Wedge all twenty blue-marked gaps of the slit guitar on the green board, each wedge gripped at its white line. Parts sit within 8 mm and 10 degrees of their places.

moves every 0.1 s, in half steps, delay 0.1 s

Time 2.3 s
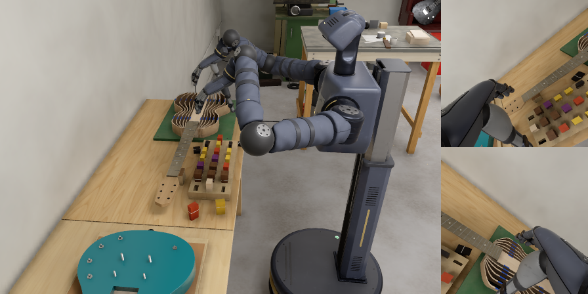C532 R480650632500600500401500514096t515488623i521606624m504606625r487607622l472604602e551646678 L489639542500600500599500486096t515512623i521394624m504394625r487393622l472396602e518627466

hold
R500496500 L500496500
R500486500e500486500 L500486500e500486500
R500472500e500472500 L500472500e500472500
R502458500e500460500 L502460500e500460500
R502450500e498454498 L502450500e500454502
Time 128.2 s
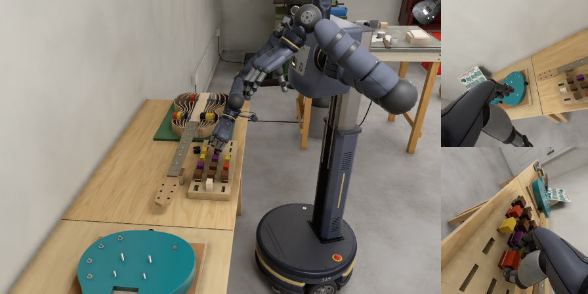C532 R488706580458590505488500401018t515523625i515570625m506543574r490540566l479539560e521667680 L527604496500600500597500522096t515512623i521394624m504394625r487393622l472396602e610601471

Rt501510498i501491498m500500497r500500497l500501498
Rt501516496i502485496l501500497
Rr500500497l501501497
Rt501516496i502485496m500500497r500500497l501501498
Ri502485496m500500497r500500497l501500498
R500494500r500500497l500500498
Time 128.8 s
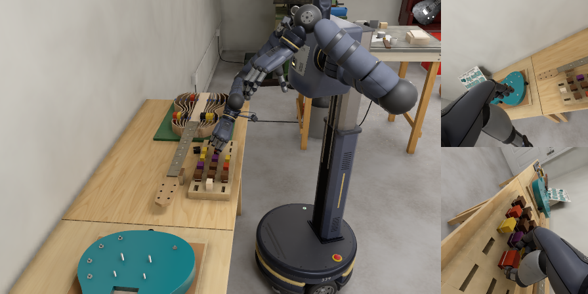C532 R488706580458590505488500401014t515526624i515568625m506543570r490540562l479540556e521667681 L527604496500600500597500522096t515512623i521394624m504394625r487393622l472396602e610601471

R500470500m500500497r500500497l500500498
R500440502
R500414504m500500497r500501497l500501498e468470500
R500404514
R499420544m500501497l500501498
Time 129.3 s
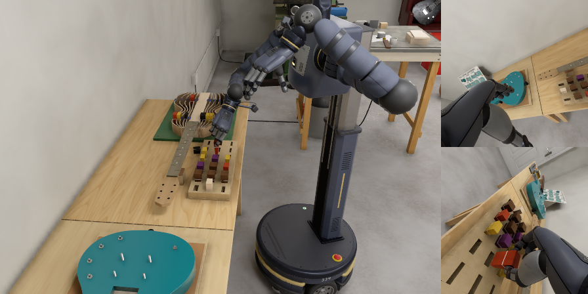C532 R488692581457590505488500401014t515526624i515568625m506543565r491540558l479541553e518663680 L527604496500600500597500522096t515512623i521394624m504394625r487393622l472396602e610600471

R498446575
R497470597r499501499l500501499
R498488605
R498496605
R498498605500500498500m500501500r500502499
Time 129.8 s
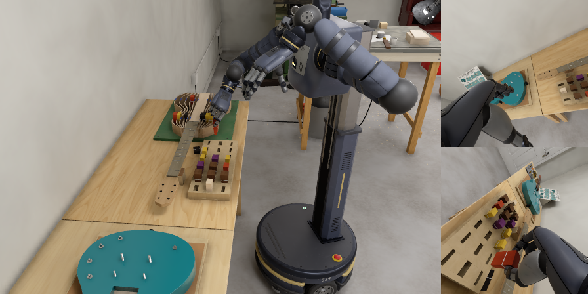C532 R488682603457590505488500401015t515526624i515568625m506544563r490542556l478542551e518654699 L527604496500600500597500522096t515512623i521394624m504394625r487393622l472396602e610600471

R498498605
R498498605
R496498605
R496498605
R498500605
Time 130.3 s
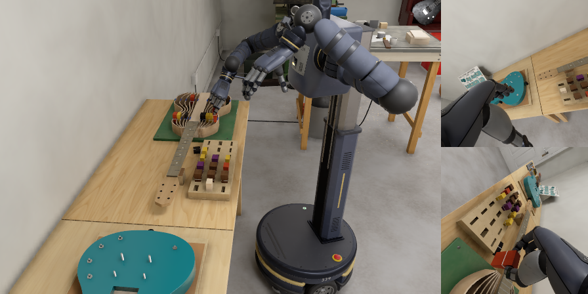C532 R487681628458591505488500401015t515526624i515568625m506545563r490543556l478542551e531637726 L527604496500600500597500522096t515512623i521394624m504394625r487393622l472396602e610600471

R499502601
R497512583
R497520561
R498518532
hold
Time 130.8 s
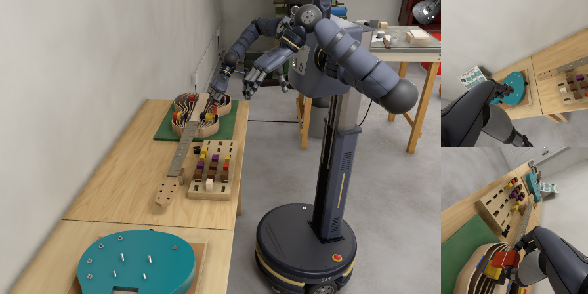C532 R486683652458591505488499401015t515526624i515568625m506545563r490543556l478542551e545616740 L527604496500600500597500522096t515512623i521394624m504394625r487393622l472396602e610600471

hold
hold
hold
hold
R502522500500500502500t502520494i502481494
R502544502500500504500t503521494i503480494
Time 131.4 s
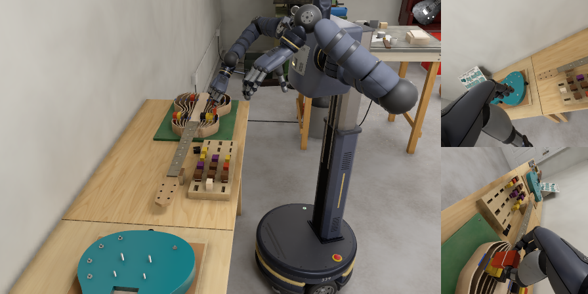C532 R486684653458591505488500401015t515526624i515568625m506545563r490543556l478542551e545615740 L527604496500600500597500522096t515512623i521394624m504394625r487393622l472396602e610600471

R500554502t502522493i503479493
R500550502
R500542502
R501536506
R503532506
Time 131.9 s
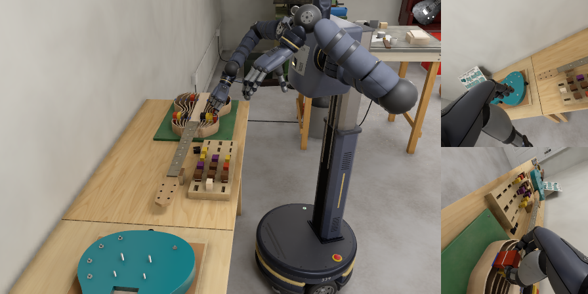C532 R486696653457590505488500401014t516527624i515568625m506545563r490543556l478542551e545621738 L527604496500600500597500522096t515512623i521394624m504394625r487393622l472396602e610600471

R503530506
R500518504
hold
hold
hold
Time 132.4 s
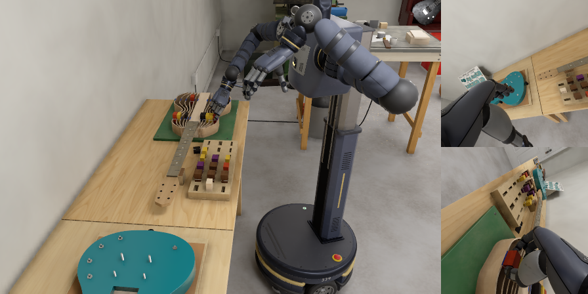C532 R486702654456590505488499401015t515527624i515568625m506545563r490543556l478542551e545623738 L527604496500600500597500522096t515512623i521394624m504394625r487393622l472396602e610600471

R500498502
R500492500
hold
hold
hold
hold
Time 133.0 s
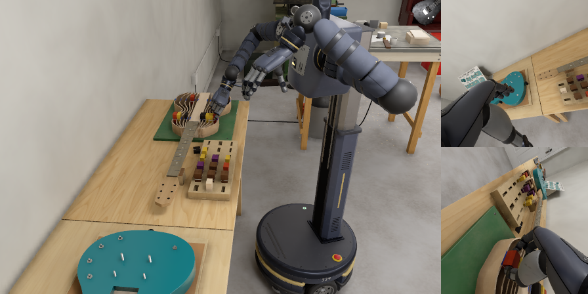C532 R486701654457590505488500401015t515527624i515568625m506545563r490543556l478542551e545623738 L526604496500600500597500522096t515512623i521394624m504394625r487393622l472396602e610600471

R500498500t501516496i503484496
R500496500t500506499i501494499
R502470500t500499500i500501500
R500442496t500498500i499502500
R498426480t500497500i500503500
R496430460t500492500i500508500m500499503r500498502l500499502
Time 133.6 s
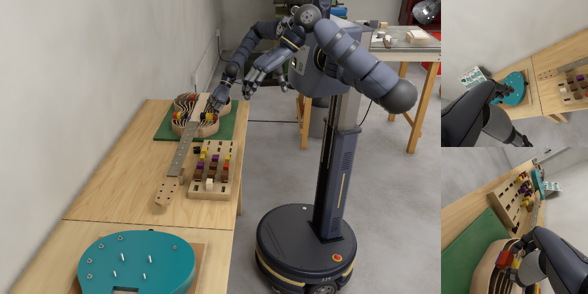C532 R486695654456590505488500401016t516526624i515569625m506545563r490543556l478542551e545620739 L527604496500600500597500522096t515512623i521394624m504394625r487393622l472396602e610600471

R490456433i500506500m500500506r500499504
R486488411t499499500i500499500m500500506r500498507l501498505
R483504399500500498500i500497500m500500506r500499506l500499503e437594437
R482508397m500499505r500499503
R484508397r500500502l501499503
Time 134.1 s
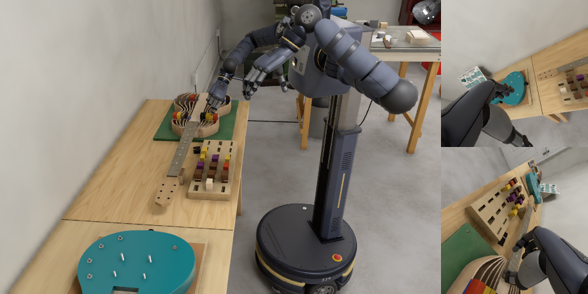C532 R484686638457590505488500401025t515520625i515574625m506545569r490541561l478540555e535633730 L527604496500600500597500522096t515512623i521394624m504394625r487393622l472396602e610600471

R487510399m500499503r500500502
R485508399m500500502l501499503
R485508399r500500502l500500502
R485508399
R485510399500500500500
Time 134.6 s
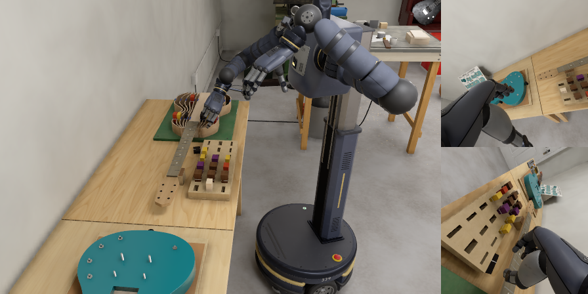C532 R479689608457590505488500401021t515521625i515573625m506543574r490541565l479539559e521652706 L527604496500600500597500522096t515512623i521394624m504394625r487393622l472396602e610601471

R487518401
R486524409
R491538435
R494544462498500500500
R498532486
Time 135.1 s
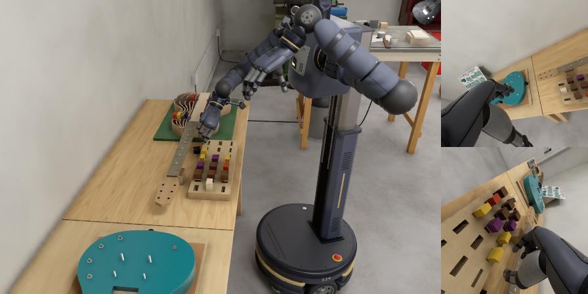C532 R476695584458590506488500401021t515521625i515573625m506544574r490541566l479539560e515660682 L527604496500600500597500522096t515512623i521394624m504394625r487393622l472396602e610601471

R500510498
hold
hold
R500516500
R500532500500500498500
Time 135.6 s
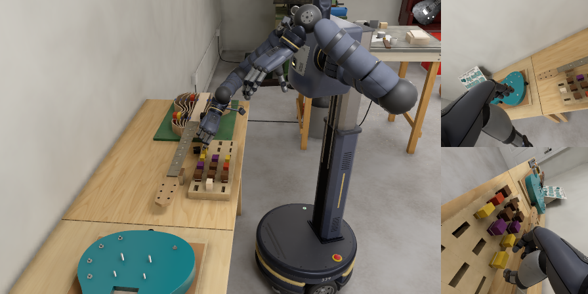C532 R476699582458590505488500401021t515521625i515573625m506544574r490541566l479539560e516662680 L527604496500600500597500522096t515512623i521394624m504394625r487393622l472396602e610601471

R500536502
R500530502
R500518500
hold
R500500500
